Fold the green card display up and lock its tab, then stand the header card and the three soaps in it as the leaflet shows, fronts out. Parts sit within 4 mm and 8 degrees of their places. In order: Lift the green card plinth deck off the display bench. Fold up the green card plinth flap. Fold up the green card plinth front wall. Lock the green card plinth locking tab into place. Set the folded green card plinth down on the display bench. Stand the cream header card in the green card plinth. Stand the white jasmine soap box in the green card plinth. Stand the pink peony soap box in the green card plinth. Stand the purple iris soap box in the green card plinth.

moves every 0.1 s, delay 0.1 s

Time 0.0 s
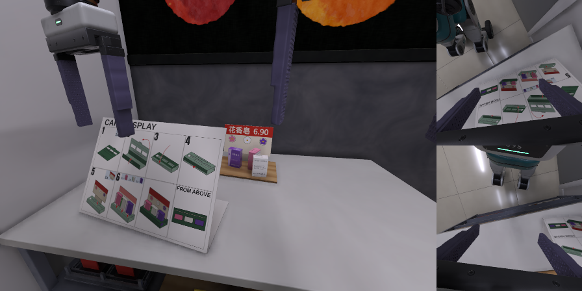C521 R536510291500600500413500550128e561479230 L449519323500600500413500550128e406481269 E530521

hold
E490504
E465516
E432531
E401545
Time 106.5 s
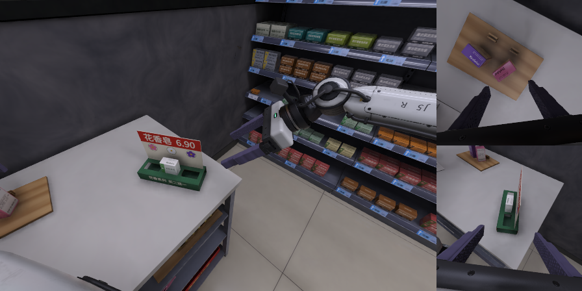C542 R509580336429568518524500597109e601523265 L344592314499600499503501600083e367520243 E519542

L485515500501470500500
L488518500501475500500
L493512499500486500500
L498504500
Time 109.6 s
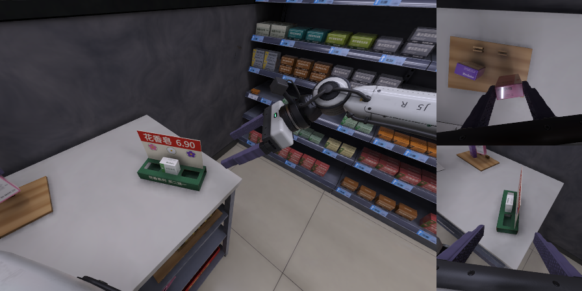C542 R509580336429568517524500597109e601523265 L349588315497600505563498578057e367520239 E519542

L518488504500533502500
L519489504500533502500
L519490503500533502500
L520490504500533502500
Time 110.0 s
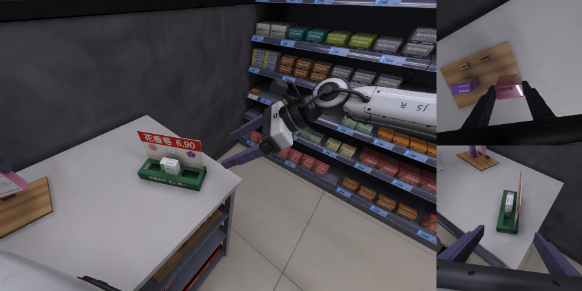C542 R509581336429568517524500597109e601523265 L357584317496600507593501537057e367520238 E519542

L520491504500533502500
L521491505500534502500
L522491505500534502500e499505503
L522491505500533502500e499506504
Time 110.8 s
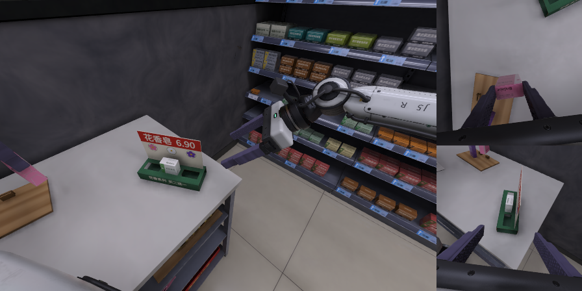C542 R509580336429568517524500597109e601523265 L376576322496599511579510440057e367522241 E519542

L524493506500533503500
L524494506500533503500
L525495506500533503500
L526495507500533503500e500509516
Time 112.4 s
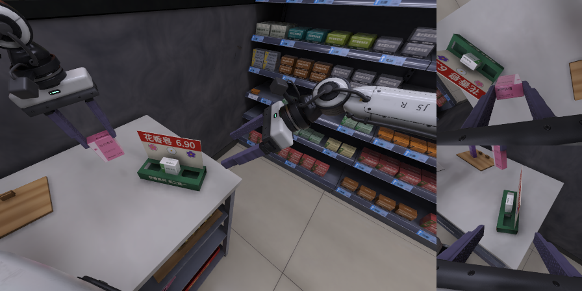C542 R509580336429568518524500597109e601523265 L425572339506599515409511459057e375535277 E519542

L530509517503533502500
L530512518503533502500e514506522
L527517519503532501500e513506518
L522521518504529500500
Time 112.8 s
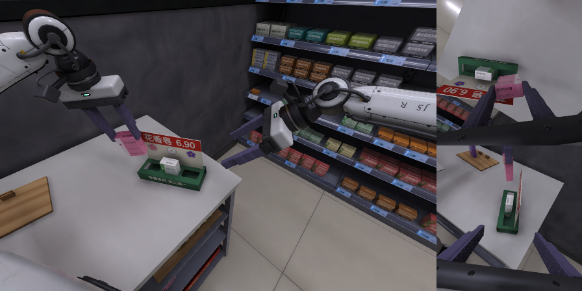C542 R509580336429568518524500597109e601523265 L438578347510598514401509509057e381538287 E519542

L512527511503518500500
L503529503
L500530499500501500500
L500528499
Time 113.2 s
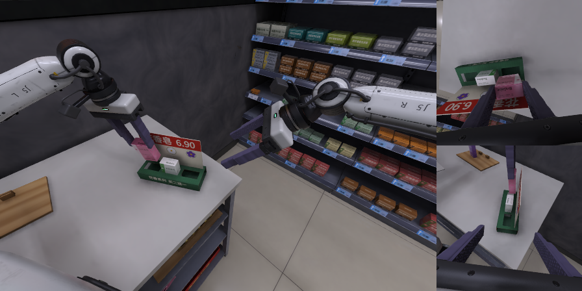C542 R509580336429568517524500597109e601523265 L441591350513598515404509525057e381541287 E519542

L500517500
L499505500
hold
hold
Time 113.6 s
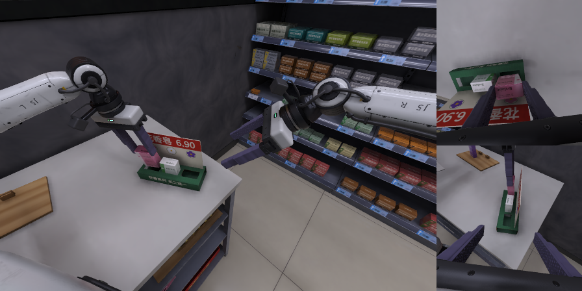C542 R509580336429568517524500597109e601523265 L441595350513598515404509525057e381542286 E519542

L500499498
L499499497
L499503498
L499507499
L498506498
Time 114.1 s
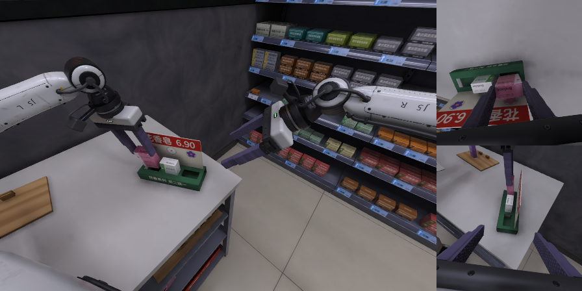C542 R509580336429568517524500597109e601523265 L441596349513598515404509525057e380542286 E519542

L497503498
L498501499500500501500
L499501500499500501500
L502502502497500503500
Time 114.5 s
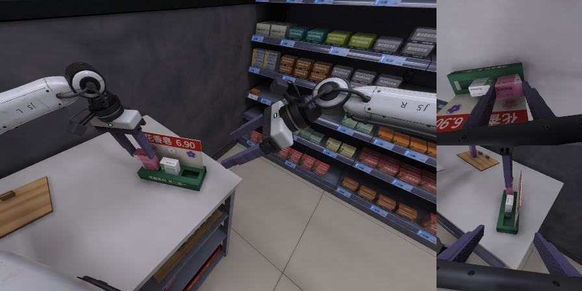C542 R509580336429568517524500597109e601523265 L440598348512598514404508525057e380542285 E519542

L503503504495500505500
L504504505494500505500
L504504504494500505500
L503503502
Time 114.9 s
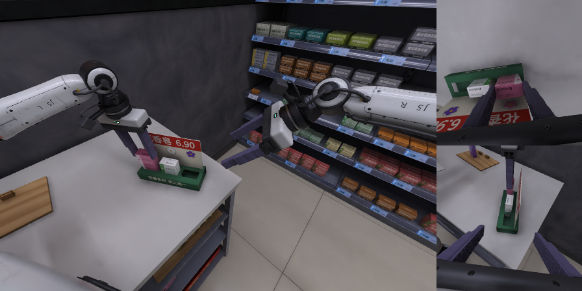C542 R509580336429568518524500597109e601523265 L441599350506600506403504524057e387545293 E519542

L501501501
hold
hold
L501506500499500501500
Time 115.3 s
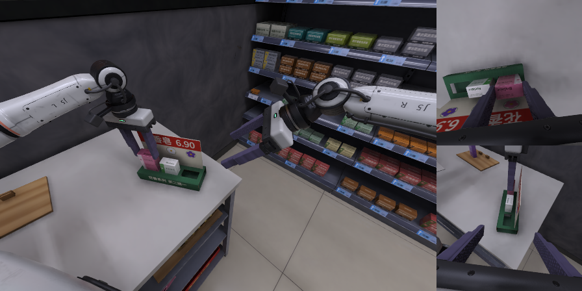C542 R509580336429568518524500597109e601523265 L441600350504600505403503524057e388546294 E519542

L501513501497500502500
L501515501497500503500
L501514501498500503510
L500509500499500501504
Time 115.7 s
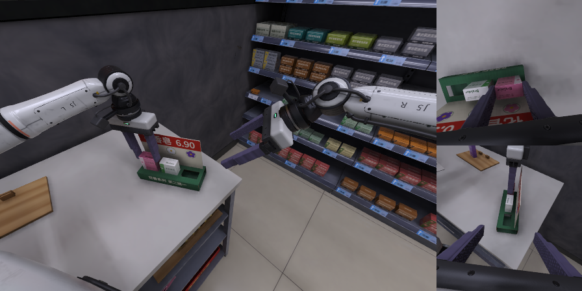C542 R509580336429568517524500597109e601523265 L442605350500600501403500524057e390548296 E519542

hold
L499499500500500500500
hold
hold
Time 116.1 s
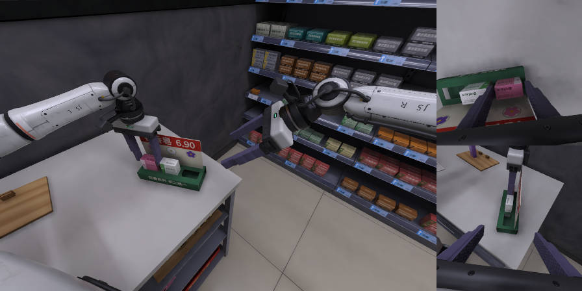C542 R509580336429568517524500597109e601523265 L441607351500600500403500524061e390548296 E519542

hold
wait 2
L499486500500499500500
L496472498499496501505
L481473491499490504500
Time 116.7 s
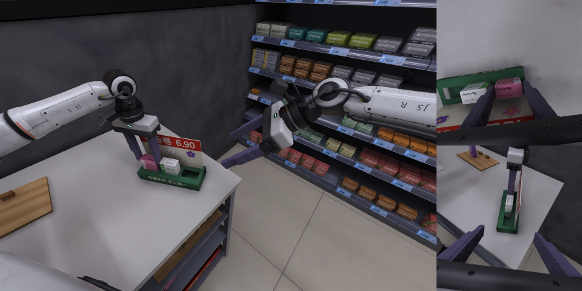C542 R509580336429568517524500597109e601523265 L441602351500600500403500523061e390546296 E519542

L466481484499484507509
L456486483499482507500
L451488484499482507505
L449491485500482507500
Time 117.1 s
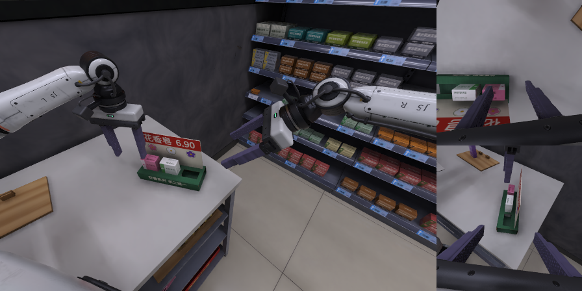C542 R509580336429568517524500597109e601523265 L426594344491600498400491500075e383542289 E519542

L450493485500483506505
L450494484500484505500
L450495483501485505503
L451496483502486504500
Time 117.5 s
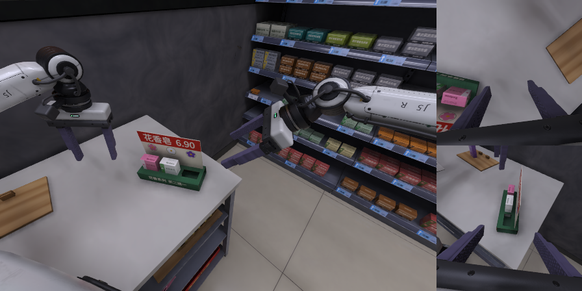C542 R509580336429568517524500597109e601523265 L403591337483598495405483474083e374536276 E519542

L452497482502487503500
L452497481502488502500
L452498480502489502500
L453499479502489501500
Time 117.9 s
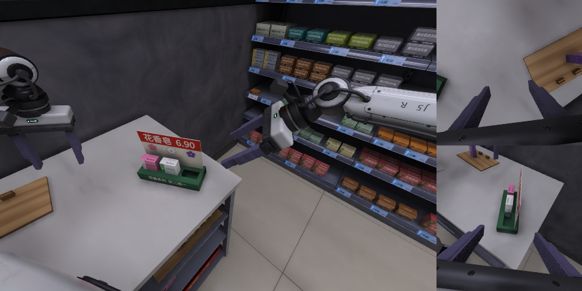C542 R509580336429568517524500597109e601523265 L382590329480598495412480456083e368528260 E519542

L453499480502490500500e495487469
L454500479502491499500e497490471
L455501479502492498500e498491472
L454502478502494498500
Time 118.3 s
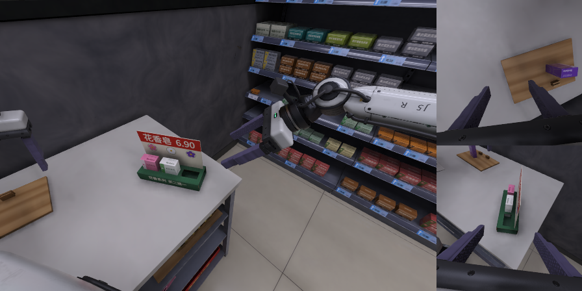C542 R509580336429568517524500597109e601522265 L361589320482598495420483443083e367522247 E519542

L455502478502494497500
L456503477502495496500
L456504477502496495500
L456506477502497495500
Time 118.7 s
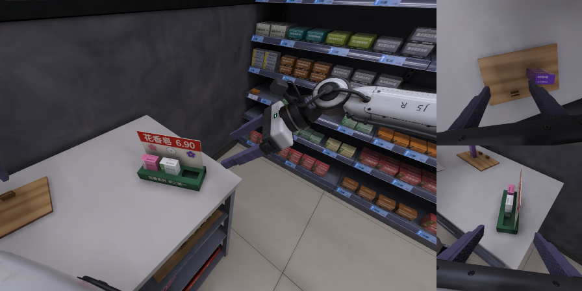C542 R509580336429568517524500597109e601523265 L342591310489599497424489436083e367520238 E519542

L458508477502497494500e499507495
L464515480501498494500
L472521484501499495500
L485515491501500498500
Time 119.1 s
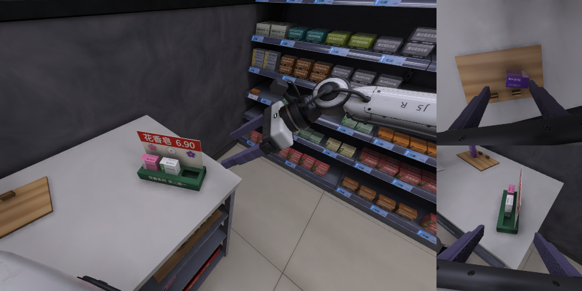C542 R509580336429568518524500597109e602523265 L325596300499600499426499433083e367524238 E519542

L495505497
hold
hold
L500500500500500500500
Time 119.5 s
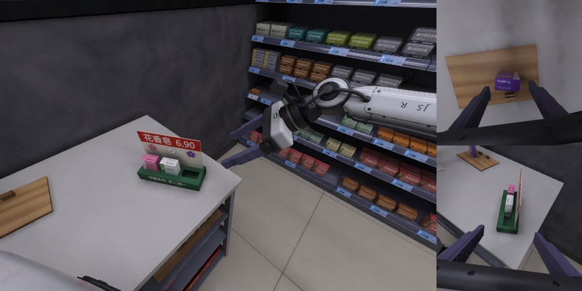C542 R509580336429568518524500597109e601523265 L322599299500600500426500433083e366524238 E519542

L500500500
L502506500
L505518500
L505520499500501500465
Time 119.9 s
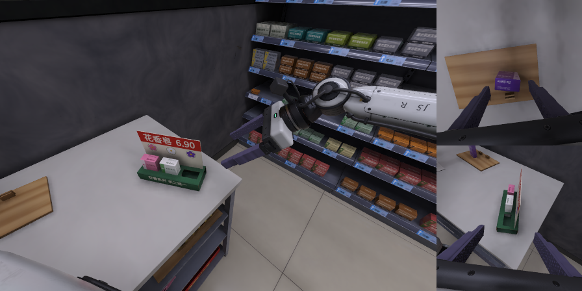C542 R509580336429568517524500597109e601523265 L323601299500600500426500433083e366525238 E519542

hold
hold
L500500500
hold
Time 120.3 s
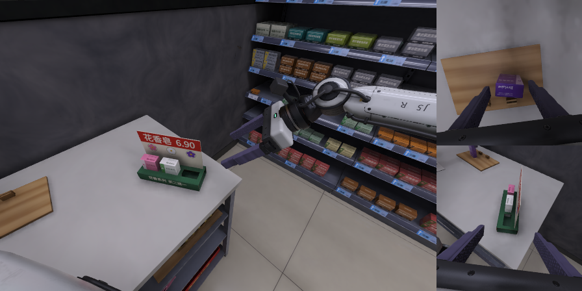C542 R509580336429568517524500597109e601523265 L324605298500600500425500434063e366525238 E519542

hold
hold
hold
L500501500500495500500
L500501500500489500500
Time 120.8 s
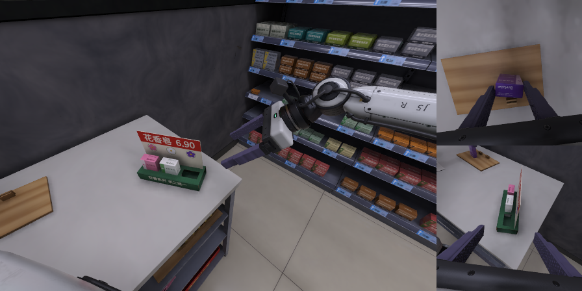C542 R509580336429568517524500597109e601523265 L324605298500600500427500431062e366525238 E519542

L500501500500487500500
L500501500499488500510
L500501499499493500508
hold
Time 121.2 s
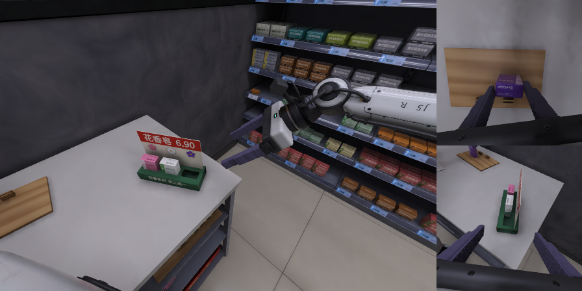C542 R509580336429568517524500597109e601523265 L324605298500600500439500421063e366524238 E519542

hold
hold
L500499501500505500500
L500499501500510500500
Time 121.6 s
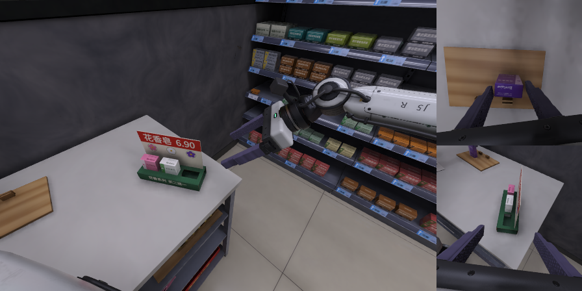C542 R509580336429568517524500597109e601523265 L324605298500600500437500423070e367524238 E519542

L500500500500512500500
L500500500500512500500e500504498
L500500499500508500500
L500500500
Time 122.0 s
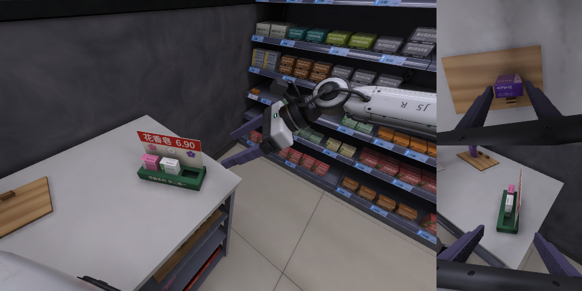C542 R509580336429568517524500597109e601523265 L324605298500600500425500434070e366525238 E519542

hold
L500500500500500500478
hold
hold
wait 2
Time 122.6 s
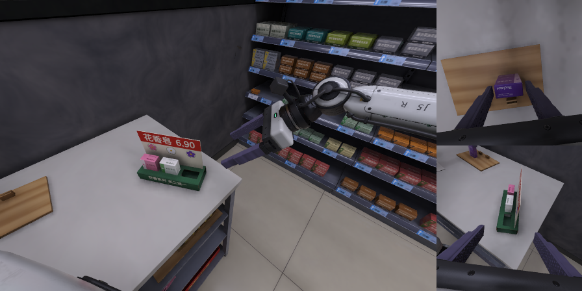C542 R509580336429568517524500597109e601523265 L324605298500600500425500434058e366525238 E519542

hold
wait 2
L506485502501500500500
L516471505502500500500
L530471508504501500500
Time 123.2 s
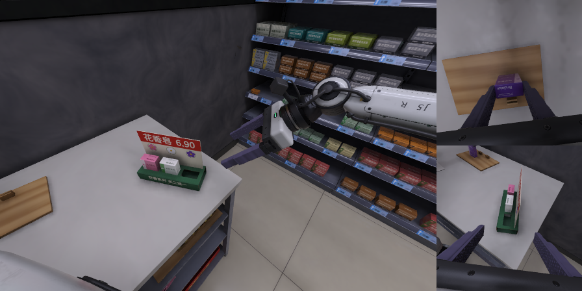C542 R509580336429568517524500597109e602523265 L326601299500600501425500434057e367523235 E519542

L542478512505502500500
L548484514504503499500e503497483
L550487514504503499500
L550489514504504499500
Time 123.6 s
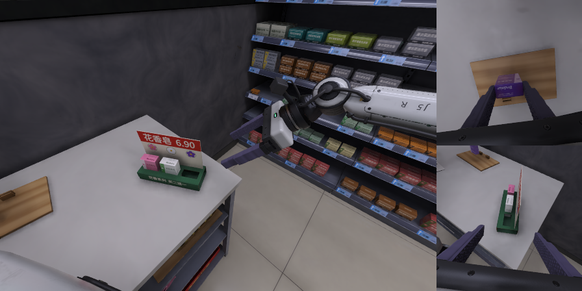C542 R509580336429568517524500597109e601523265 L344592304499600507423504437057e368521227 E519542

L551491513504505499500
L551493514504505500500
L551494514504505500500e499503502
L551495513503506500500
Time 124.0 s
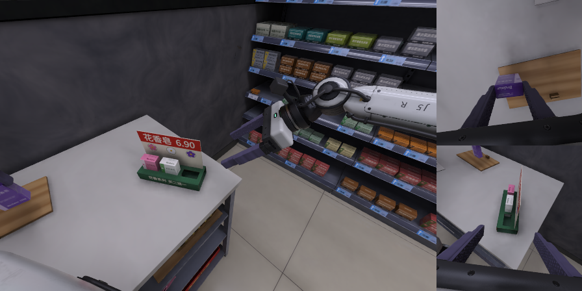C542 R509580336429568517524500597109e601523265 L366588310499599513419506442057e369520226 E519542

L551495513503506500500
L552497513502507500500
L552497513502508501500
L551498512502508501500
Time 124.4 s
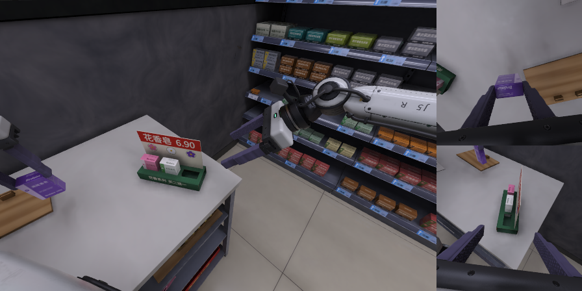C542 R509580336429568517524500597109e601523265 L389586316499599517413507451057e367521234 E519542

L550498512502508501500e497510532
L551497512502509501500e499513539
L551497513502510502500e502513545
L551497512501510502500e506517551
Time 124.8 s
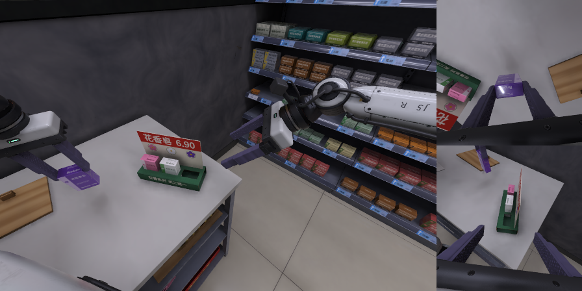C542 R509581336429568518524500597109e601523265 L411585321498598520407506463057e367526251 E519542

L551496512500510502500
L550494513500511502500
L550494514500512502500
L550493514500512503500
